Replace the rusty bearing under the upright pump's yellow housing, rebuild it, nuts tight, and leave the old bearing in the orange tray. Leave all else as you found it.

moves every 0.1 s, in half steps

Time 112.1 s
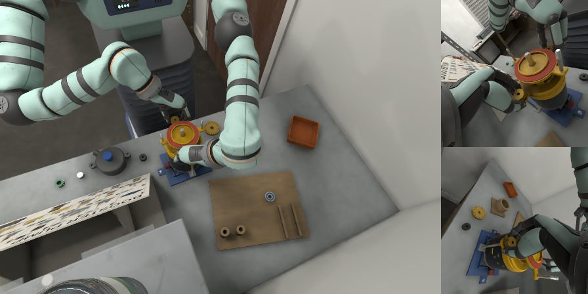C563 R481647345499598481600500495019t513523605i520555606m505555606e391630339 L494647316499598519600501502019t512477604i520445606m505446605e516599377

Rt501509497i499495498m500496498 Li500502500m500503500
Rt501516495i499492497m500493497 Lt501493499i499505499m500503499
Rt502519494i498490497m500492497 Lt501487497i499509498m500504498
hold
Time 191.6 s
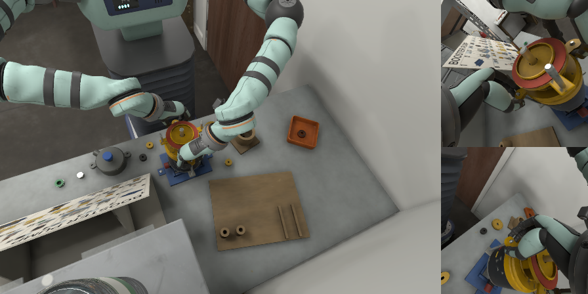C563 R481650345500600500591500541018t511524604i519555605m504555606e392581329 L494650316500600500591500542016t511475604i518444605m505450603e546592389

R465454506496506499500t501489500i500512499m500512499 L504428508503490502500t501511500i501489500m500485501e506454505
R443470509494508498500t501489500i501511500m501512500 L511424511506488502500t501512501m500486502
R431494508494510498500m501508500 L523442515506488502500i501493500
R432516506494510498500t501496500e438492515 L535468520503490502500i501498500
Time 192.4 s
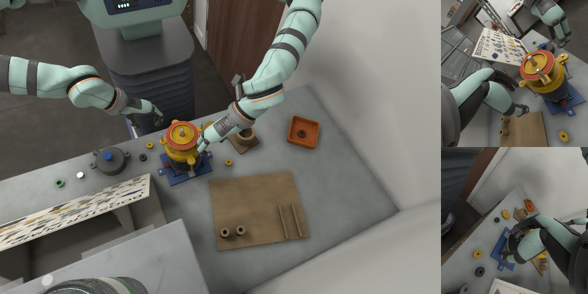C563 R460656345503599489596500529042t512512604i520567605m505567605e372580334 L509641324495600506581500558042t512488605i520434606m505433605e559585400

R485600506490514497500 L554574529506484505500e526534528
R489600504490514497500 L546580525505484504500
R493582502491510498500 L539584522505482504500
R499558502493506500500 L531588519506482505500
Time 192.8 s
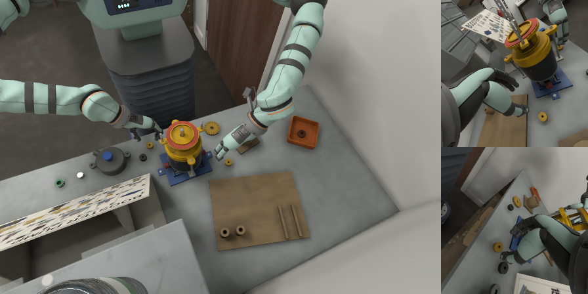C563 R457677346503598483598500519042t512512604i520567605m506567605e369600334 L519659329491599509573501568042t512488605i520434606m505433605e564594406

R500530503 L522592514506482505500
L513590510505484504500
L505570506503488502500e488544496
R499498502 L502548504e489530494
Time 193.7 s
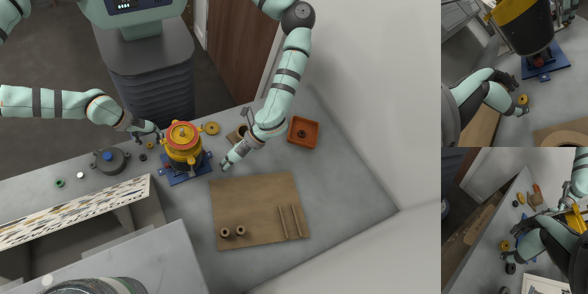C563 R457682346503598481598500518042t512512604i520567605m506567605e369605335 L523682331486598512564500577042t512488605i520434606m505433605e562607406

hold
R503498502 L500496503
hold
hold
hold
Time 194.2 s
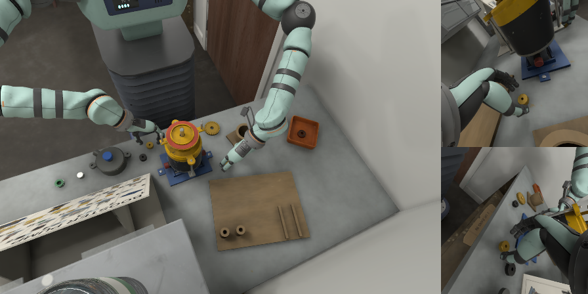C563 R458682346503598481598500518042t512512604i520567605m506567605e370605335 L523682331486598512564500577042t512488605i520434606m505433605e562607406

R497512498t500506500i500495500m500495500 L500514503t500494500i500506500m500505500
R495526494t500512500i500489500m500489500 L500528503t500488500i500511500m500511500
R496522495t500512500i500488500m500488500 L500522503t500487500i500513500m500512500
R500512500t500511500i500488500m500489500 L500508503t500488500i500506500m500511500
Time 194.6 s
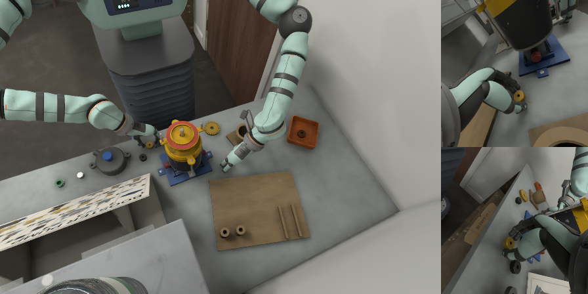C563 R457686345503598481598500518024t512521604i520558605m506558605e370607335 L523686332486598512564500577024t512479605i520443606m505442605e561610406

Rt501502500i500499500m500499500 L498502503t500495500i500506500m500505500
Rt501506498i499498499m500498499 Lt501498499i500503499m500500499
Rt502512496i499496498m500496497 Lt501493497i500506498m500502498
Lt502488496i499507498m500504498
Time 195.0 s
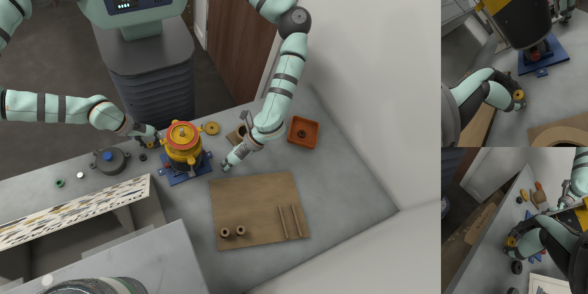C563 R457687345503598481598500518018t513525604i520555605m506555605e370608335 L523687332486598512564500577019t512477605i520446606m505445605e561611406

Rt501507498m500496499 Lt502486496i499507498m500505498
Rt500508498 Li499508498m500506498
R499498502t501509498i499494499m499495499
Rt500507499i499496500m499496499
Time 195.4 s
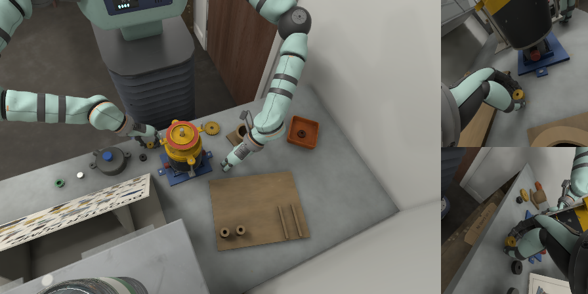C563 R457687345503598481598500518017t513525604i520555605m506554605e370608335 L523687332486598512564500577017t513476604i521446605m505446604e561611406

Ri499496499
Rt501509498i499495499 L500496503
R499494502t501510497m500496498 L500492503
R499486502t501508498i500496499m500497499 L499484502
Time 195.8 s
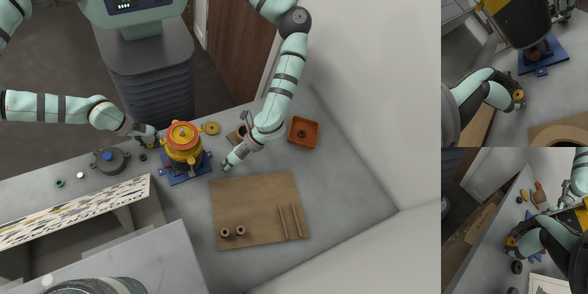C563 R457686345503598481598500518017t512525604i520555605m505554605e370608335 L523686332486598512564500577017t512476604i521447605m505446604e561611406

R499478502t501507498 L499476502
R500474503 L500474503
R500482503 L500482503
R499492502
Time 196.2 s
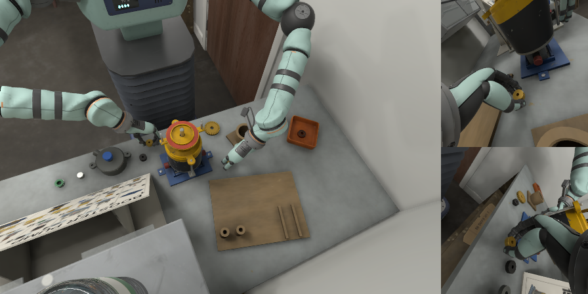C563 R457682345503598481598500518017t512525604i520555605m505554605e370605335 L523682332486598512564500577017t512476604i521447605m505446604e563608407

L499496502
hold
R500494503 L499492502500498500500
R500472503500492500500 L496468502500496500500
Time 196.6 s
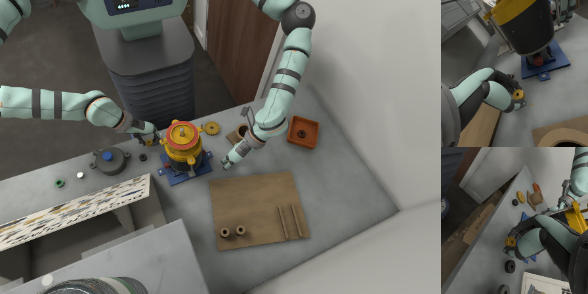C563 R457681345503598481598500519017t512525604i520555605m505554605e370604335 L523681332485598512563500578017t512476604i521447605m505446604e563608407

R502448501500484500500 L493438500500492500500e508454499
R506426502500476500500 L485418493499490502500e506436495
R510414503500470500500 L474408488500490500500
R520410503500466500500t500509498i499495499 L462406481500488500500
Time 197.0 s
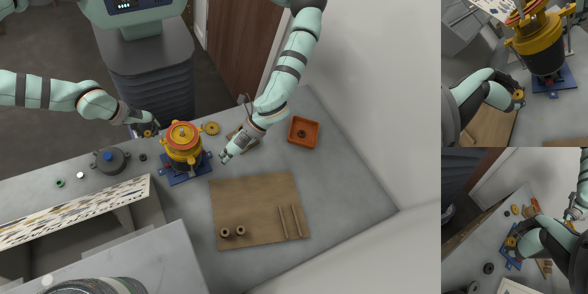C563 R459665345507598482592500538017t512525604i520555605m505554605e373586333 L519663329485598511557500582017t512476604i521447605m505446604e564594406

R527410501500468500500t501510497m500495498 L452412473500488500500
R537414501500470500500t501511497i499494498 L443420466500488500500
R546420503500468500500 L435426463500488500500
R552426505502466501500i499493498m500494498 L429430461500488500500
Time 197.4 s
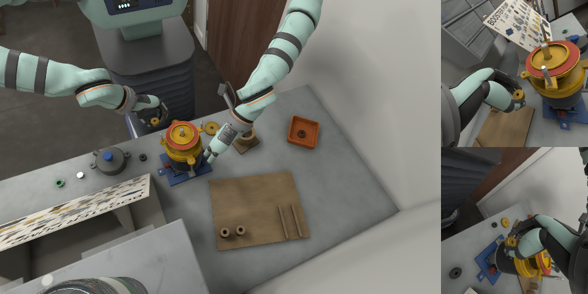C563 R468647345511598484580501560017t512525604i520555605m505554605e380571333 L506647321484598509549500587017t512476604i521447605m505446604e558581399

R556434506503468500500t501512496i499493498 L432440463500490500500i498508497m500504499e446456458
R556452506501474498500 L452470473499492502500
R551472506500478500500 L473498486
R535498504500484500500t501512497 L488504496
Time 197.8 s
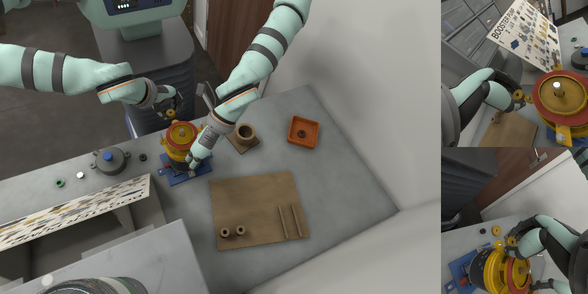C563 R480639345514598487567500574017t512525604i520555605m505554605e390573331 L496642315483598509545500590017t512476604i520447605m506446605e549575393

R516518502500492500500
R503516502
R498504503t501508498i499495499m500496499 L498496503498498499500
R498498503498500499500
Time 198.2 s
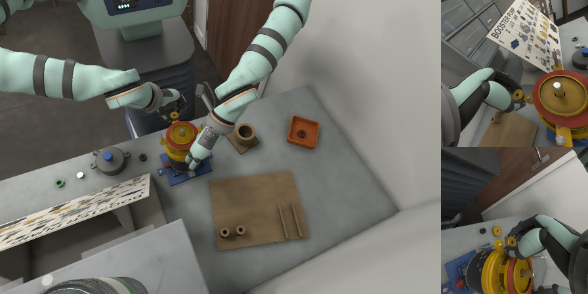C563 R481642345514598487565500576017t512525604i520555605m505554605e392576330 L496642315483598508544500590017t512476604i520447605m506446605e549574393

L499496504500500500500
hold
hold
hold
R498498503 Lt503487496
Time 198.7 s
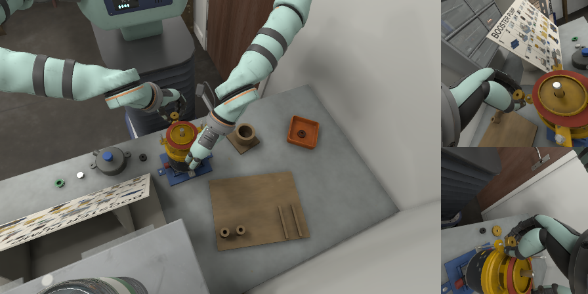C563 R481642345514598487565500576017t512525604i520555605m505554605e392576330 L497642315483598508544500590017t512476604i520447605m506446605e549574393

R499502502503498502500 L494502505501500498500
R502512501508498509500 L487512507504500495500
R503516502508500509500e522510497 L487516507
R502512501504500505500 L494512505503500500500
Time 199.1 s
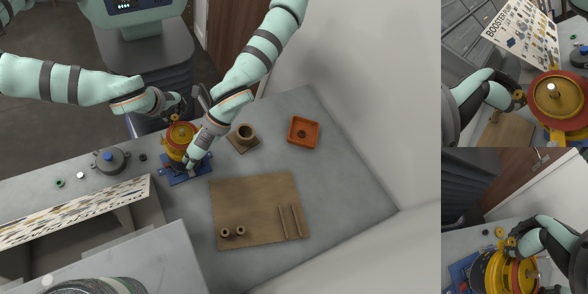C563 R481645345510599492565500576017t512525604i520555605m505554605e395577330 L495645316485598510544498590017t513476604i521446605m506446605e547574391

R502508501 L496508505
R500506503 L498506503
R498504503 L499504504
hold
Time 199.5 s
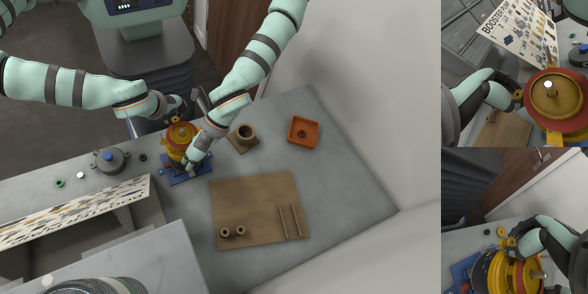C563 R481647345509599492565500576017t512525604i520555605m505554605e396578330 L494647316485598511544497590017t513476604i521446605m506446605e547576391

hold
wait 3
R500500503t502510497i499494498m500495498 L499498502t502485496i498510497m499506498
R500500503500506500500 L499500502500506500500t502485495
R500500503500542500500t502511497 L499500502500540500500
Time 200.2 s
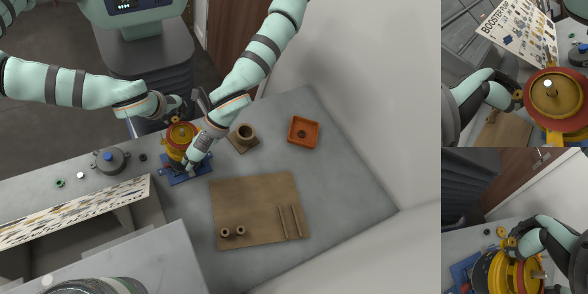C563 R481647345509599492566500575017t512524604i520554605m505554605e396578330 L494647316485598511546497589017t513476604i520447605m505447605e547577391

R500502503499576502500e508416519 L499500502501572498500t502484495
R500500503500572500500t502513496i499494498m500495498 L499498502500570500500
R501500508501554498500t502514496i499493498m500494498 L499498502499556502500
R500500513503544500500t502516495i499492498e635358594 L499498502499546502500e466544479
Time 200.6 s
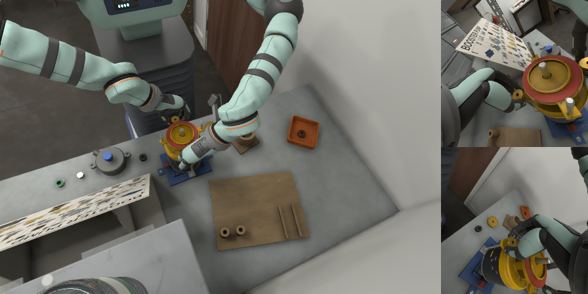C563 R481647346504599489594500534016t511524604i520553605m505553604e403556337 L494647316492598517582497557016t513476604i520447605m505447605e544591387

R501498506502544501500t503516495e652378617 L499498502500542500500e459544478
R500492497496536502500t506517495i499496499m500493498 L500494503500530500500
R498488499 L499490504e480514493
L498490503
